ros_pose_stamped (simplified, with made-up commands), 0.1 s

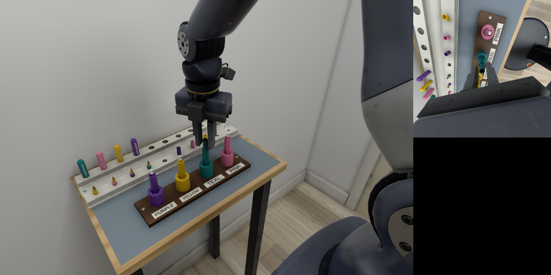R 462 -22 96, 0 0 -100, -88 -48 0, 20. Base. Camera 81 258 434, 66 -49 -57, -61 -79 -3
pose: {position: {x: 0.4624, y: -0.0221, z: 0.0959}, orientation: {x: 0.860, y: -0.510, z: 0.000, w: 0.000}}
gripper: {position: 0.0204}
base: {forward: 0.0000, left: 0.0000, turn_left: 0.000}

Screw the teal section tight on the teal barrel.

pose: {position: {x: 0.4628, y: -0.0227, z: 0.0954}, orientation: {x: 0.862, y: -0.506, z: -0.001, w: 0.001}}
base: {forward: 0.0001, left: 0.0001, turn_left: 0.000}
